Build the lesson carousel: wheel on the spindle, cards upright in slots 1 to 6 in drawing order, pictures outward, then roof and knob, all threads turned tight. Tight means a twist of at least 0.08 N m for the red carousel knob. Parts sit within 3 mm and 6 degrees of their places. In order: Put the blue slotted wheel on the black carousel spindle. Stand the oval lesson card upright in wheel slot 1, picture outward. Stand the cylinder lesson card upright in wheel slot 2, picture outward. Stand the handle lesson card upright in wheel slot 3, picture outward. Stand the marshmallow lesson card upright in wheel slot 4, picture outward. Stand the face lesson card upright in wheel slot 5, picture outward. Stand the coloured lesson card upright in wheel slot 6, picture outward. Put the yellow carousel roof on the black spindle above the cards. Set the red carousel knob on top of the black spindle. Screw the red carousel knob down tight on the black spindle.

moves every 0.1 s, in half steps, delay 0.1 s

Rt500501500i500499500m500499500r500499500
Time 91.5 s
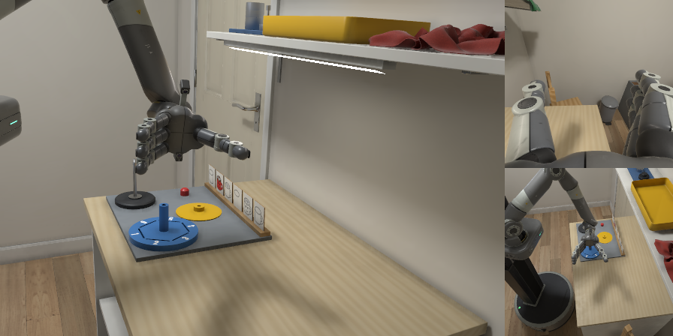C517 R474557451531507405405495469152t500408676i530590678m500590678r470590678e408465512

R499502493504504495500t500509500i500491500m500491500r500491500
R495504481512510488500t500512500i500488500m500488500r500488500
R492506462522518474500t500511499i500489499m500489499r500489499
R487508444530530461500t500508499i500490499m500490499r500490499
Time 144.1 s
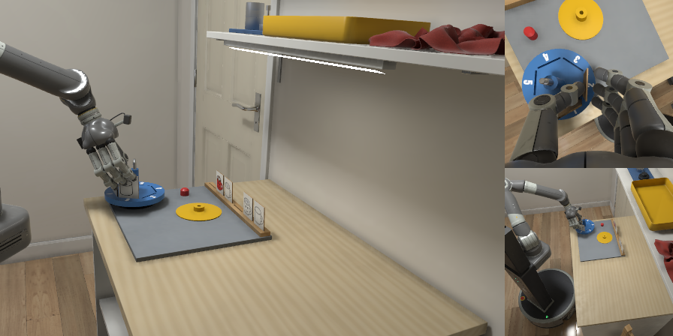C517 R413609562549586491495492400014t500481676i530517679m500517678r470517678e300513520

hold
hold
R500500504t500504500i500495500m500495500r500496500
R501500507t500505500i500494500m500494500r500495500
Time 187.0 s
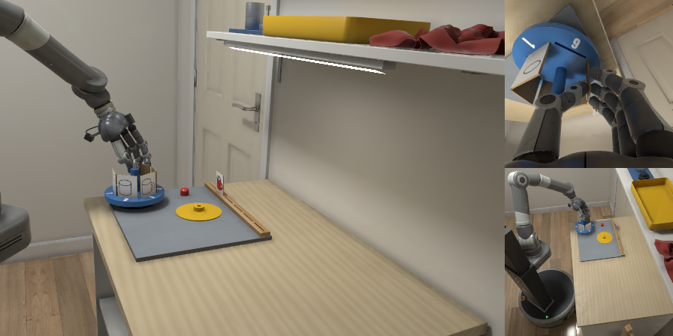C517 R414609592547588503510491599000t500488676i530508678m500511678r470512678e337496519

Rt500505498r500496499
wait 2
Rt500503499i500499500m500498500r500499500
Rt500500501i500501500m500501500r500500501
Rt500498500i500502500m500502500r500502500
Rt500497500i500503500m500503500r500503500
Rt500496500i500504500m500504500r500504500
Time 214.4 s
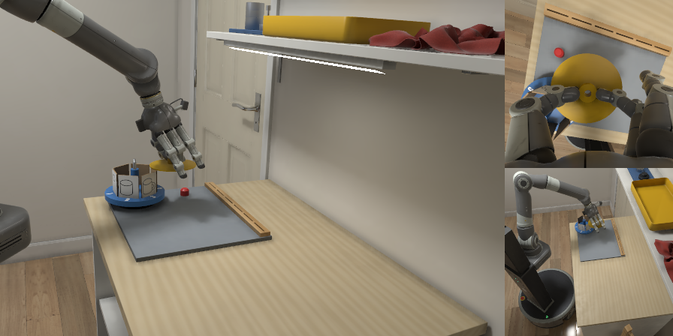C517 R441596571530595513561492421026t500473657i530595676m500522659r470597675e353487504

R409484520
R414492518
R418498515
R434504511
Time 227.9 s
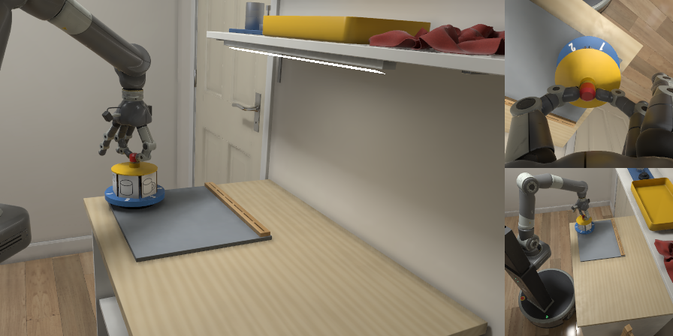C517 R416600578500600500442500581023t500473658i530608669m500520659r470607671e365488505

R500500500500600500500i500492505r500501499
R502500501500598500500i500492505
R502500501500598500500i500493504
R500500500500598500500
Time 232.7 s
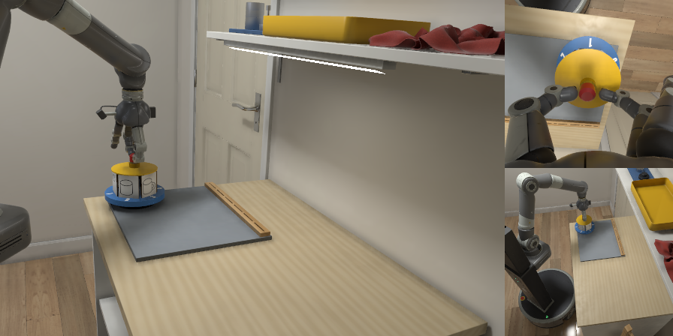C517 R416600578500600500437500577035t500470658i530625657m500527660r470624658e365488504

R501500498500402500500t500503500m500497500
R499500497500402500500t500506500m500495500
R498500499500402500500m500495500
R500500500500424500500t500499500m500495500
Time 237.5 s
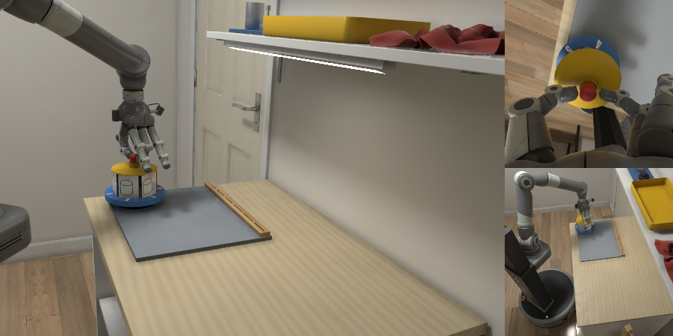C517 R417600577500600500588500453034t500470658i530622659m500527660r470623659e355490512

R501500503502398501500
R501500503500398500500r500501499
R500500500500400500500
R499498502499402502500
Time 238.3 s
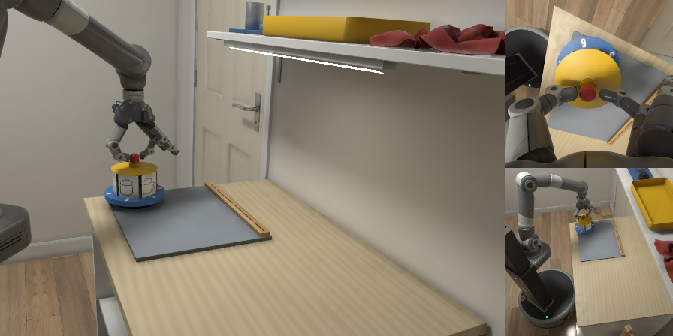C517 R417600578500600500547500588034t500470658i530625657m500527660r470623659e362489507

R500500500500404500500
R498500499500402500500
R497500501500402500500
R497500501500402500500
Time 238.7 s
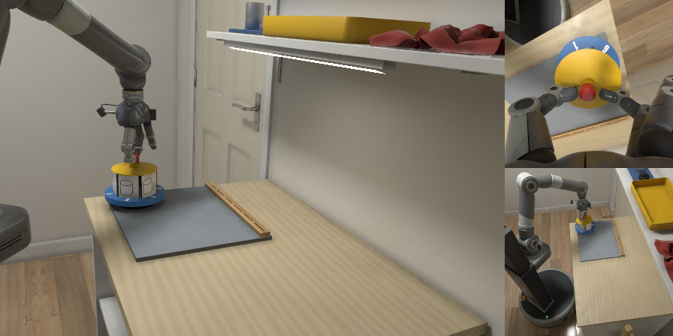C517 R416600578500600500482500598034t500470658i530625657m500527660r470623659e365488505

R498500499500402500500
R499500497500402500500
R501500498500402500500e503500499
R500500500500404500500t500505500m500495500r500502498
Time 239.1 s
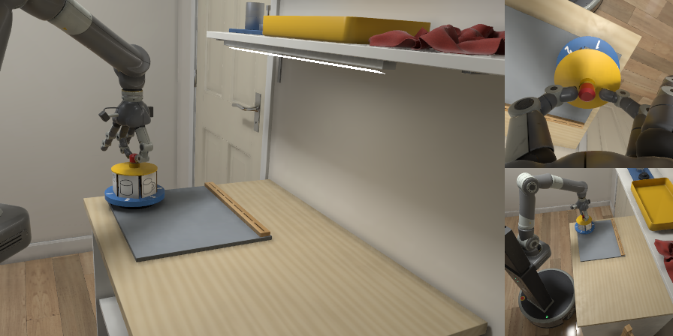C517 R416600578500600500413500550034t500470658i530625657m500527660r470623659e366488504

R496500500500402500500
R499500497500406500500t500500499m500495500
R501500498500442500500t500499500m500495500
R499500502500480500500m500495500
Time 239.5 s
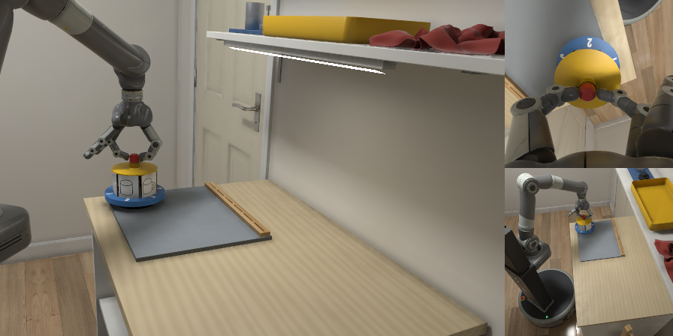C517 R416600577500600500400500497027t500471658i530625657m500521660r470622660e368488503

Rm500495500
Rt500502499m500499499
R500500500500506500500t500504498i500497502m500497498r500500499
R500500500498540499500t500505498i500492506m500495497r500495504
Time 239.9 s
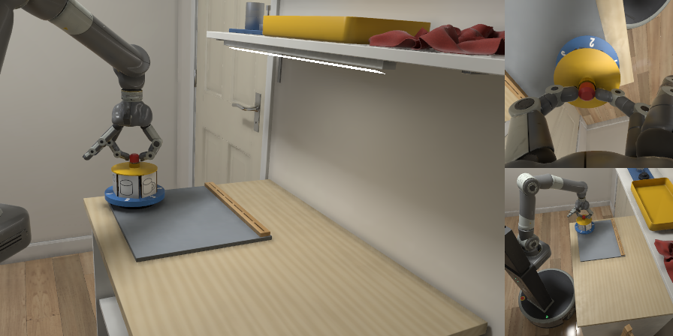C517 R416600577500600500400500498025t500472658i530624658m500520660r470621660e368488503

R502500501498580499500i500492506r500492506
R501500503500596500500t500506498i500492506m500493497r500493505
R500498500500598500500i500492506r500496503
R500500500500598500500i500492505r500499501
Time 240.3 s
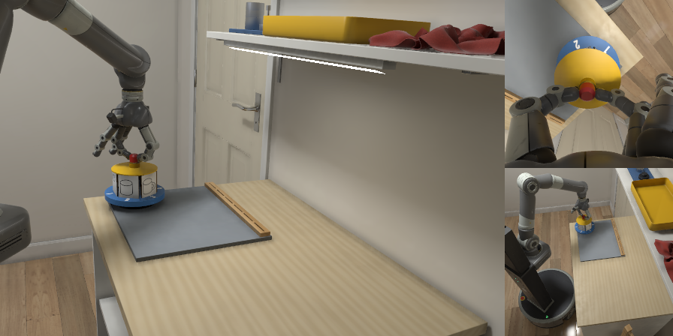C517 R416600578500600500427500569023t500473658i530612666m500519660r470607671e366488504

R500500500500598500500i500492505
R500498500500600500500i500492505
R500500500500600500500i500492505
R500500500500598500500i500492505r500499500
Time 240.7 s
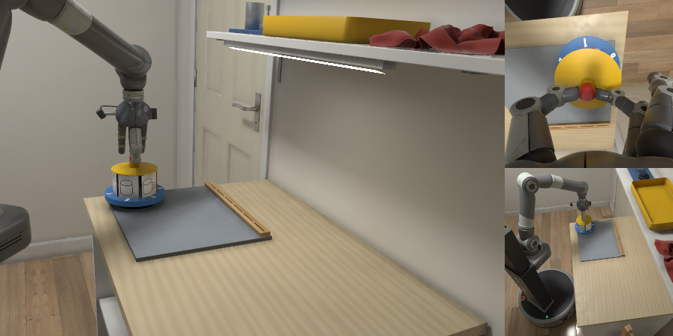C517 R417601578500600500497500600023t500473658i530603672m500519660r470608670e365489506

R500500500500598500500i500491504
R500500500500598500500
R500500500501598498500i500495502r500495503e482502507
R500500500501598498500r500493504
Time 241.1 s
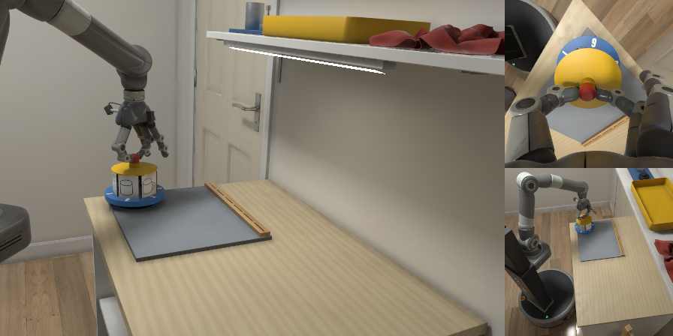C517 R417601578500600500560500580023t500473658i530595676m500519660r470606671e362489507

R498500499500598500500
R499500497500598500500
R499500497500598500500r500497501
R498500499500600500500
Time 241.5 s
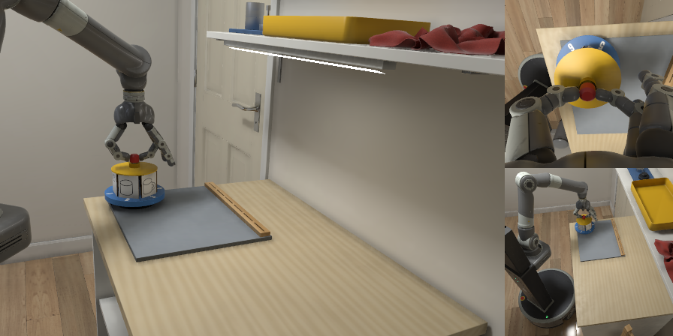C517 R417601577500600500600500506023t500473658i530594676m500520660r470599675e359490509

R498500499500602500500
R498500499500602500500r500497501
R498500499500602500500
R498500499500602500500e473508517
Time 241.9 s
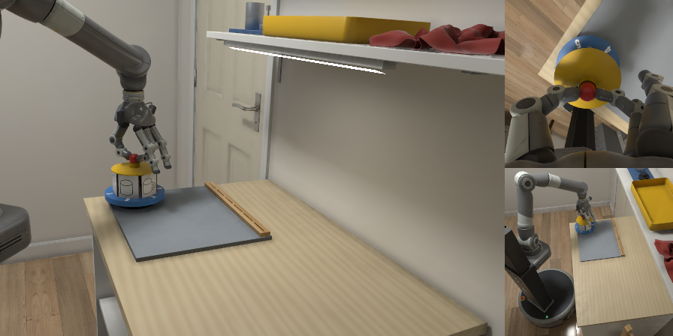C517 R417601577500600500580500440023t500474658i530594676m500520660r470596676e355490511

R498500499500602500500
R498500499500604500500
R497500501500606500500
R497500501498608499500
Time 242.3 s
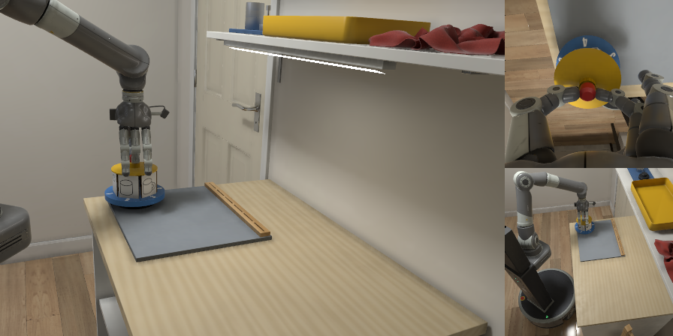C517 R416601577500600500501500400023t500474658i530594676m500520660r470596676e349493516

R497500501498610499500
R497500501500600500500t500503499m500495498r500499500
R500500500500556500500t500501500m500498500
R500500500t500499500m500501500r500501500
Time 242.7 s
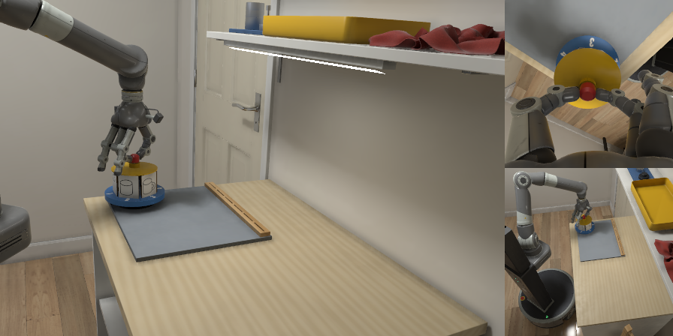C517 R416601577500600500446500416024t500473658i530594676m500520660r470595676e342497522

Rt500498500m500502500r500501500
R500500500500486500500t500496500m500503500
R501500498500446500500t500495500i500502499m500505499r500501499
R503500497500408500500t500497500i500515492m500506500r500515492
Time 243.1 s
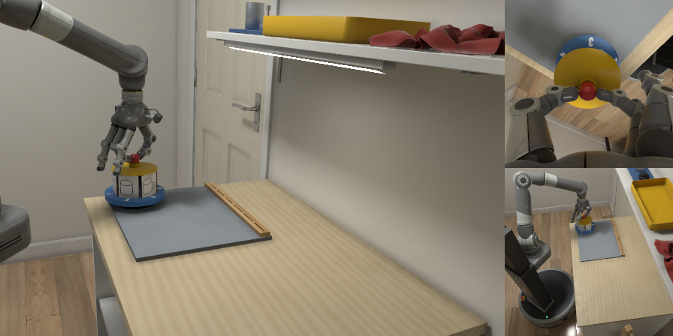C517 R416601577500600500472500404032t500469658i530595676m500524660r470597675e344495520

R503500499500394500500t500500499i500520489r500517491
R502498501500392500500t500501500i500520488m500502500r500516490
R502498501502394501500i500516488r500514490
R503500499502396501500i500511491r500512490
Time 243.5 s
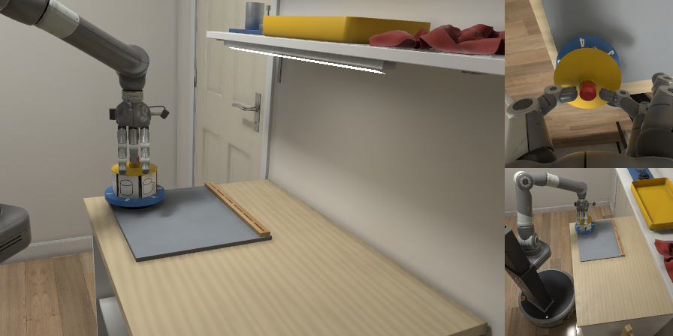C517 R417601577500600500553500415035t500469658i530619662m500527660r470618663e352491514

R502500501500398500500i500507494
R501500503500398500500i500504497r500503497
R501500503500398500500r500503497
R502498501500398500500r500503497
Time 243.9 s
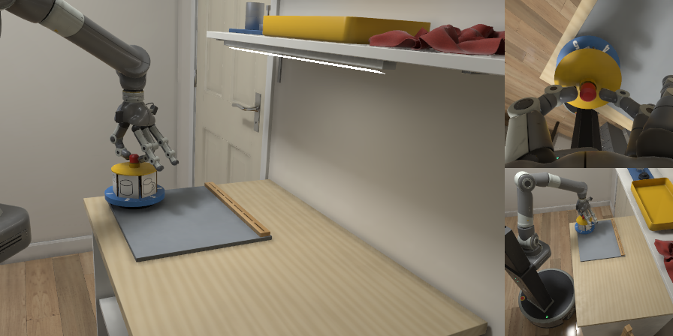C517 R417601577500600500598500479035t500470658i530624657m500527660r470619662e357490510

R500498500500398500500
R499500502500400500500r500503497
R499500502499402502500r500503497
R499500502499402502500r500503497
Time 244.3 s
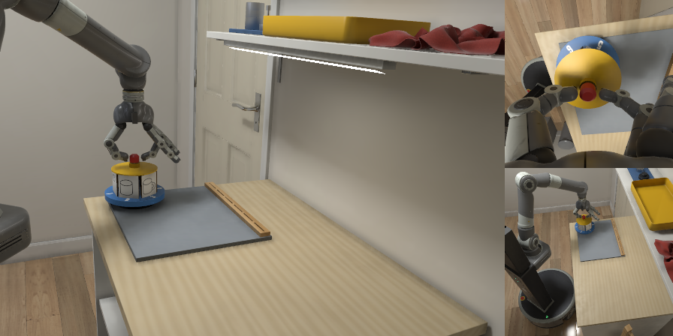C517 R417601577500600500589500546035t500470658i530624657m500527660r470617664e361489508

R499500502500402500500
R499500502500402500500r500505496
R498500499500404500500r500506495
R497500501500404500500
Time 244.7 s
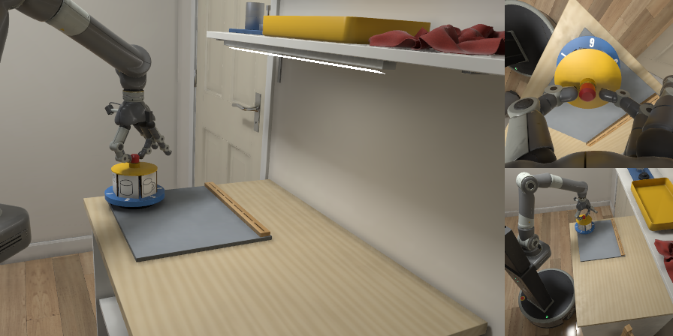C517 R417601578500600500532500595035t500470658i530624657m500527660r470618663e363489506

R498500499500402500500r500505496
R500500500500402500500r500505496
R498500499500402500500r500505496
R498500499500402500500r500504496
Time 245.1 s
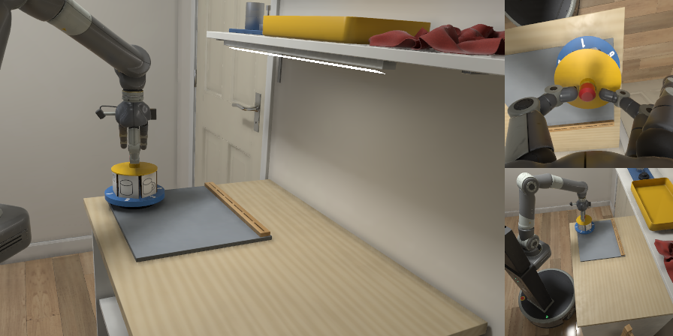C517 R416601578500600500448500585035t500470658i530624657m500527660r470623659e366488504

R498500499500402500500
R498500499500402500500t500501500m500499500
R499500497498402499500t500505500m500495500e502500501
R501500498498402499500
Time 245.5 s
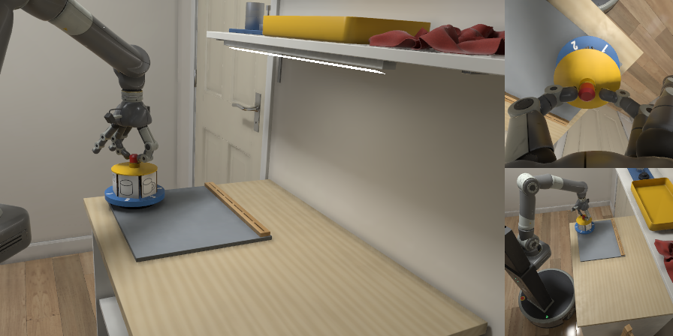C517 R416601577500600500406500534032t500471658i530624657m500526660r470620661e367488503

R500500500500418500500t500505500m500495500
R500500500500458500500t500499500m500495500
Rm500495500
R497500501t500500499m500499499
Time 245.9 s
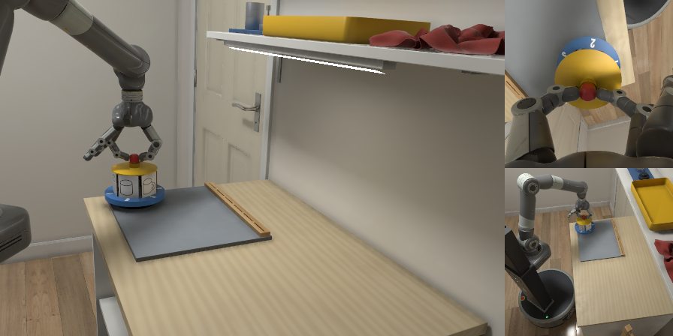C517 R416601577500600500400500496026t500472658i530624657m500521660r470620661e368488503

Rt500504498i500496504m500497498r500502498
R500500500500516500500t500506498i500493506m500495497r500497502
R499500502499556502500i500493506r500494505
R499498502501588503500t500506498i500492506m500493497r500494505
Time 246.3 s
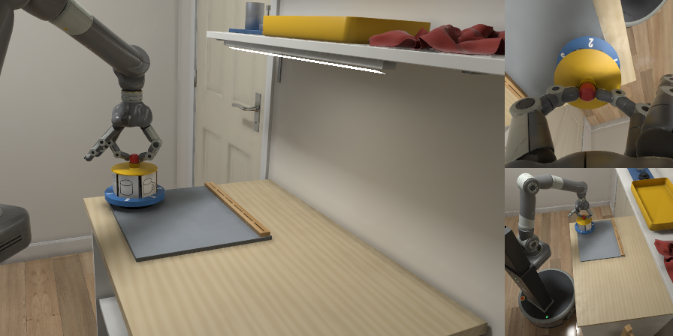C517 R416601577500600500403500526024t500473658i530618663m500520659r470613667e368488503

R499498502500598500500i500492506r500496503
R499498502500598500500i500492506r500496503
R501500503500598500500i500492505
R502500501500598500500i500492505
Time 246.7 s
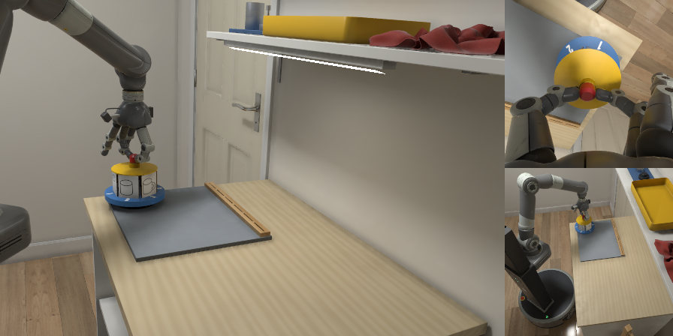C517 R416601578499600500441500580023t500473658i530610669m500520659r470610669e366489505

R500500500501598498500i500493504r500498501
R500498500501598498500i500493504
R500498500500598500500
R500500500499600502500i500495502r500497501
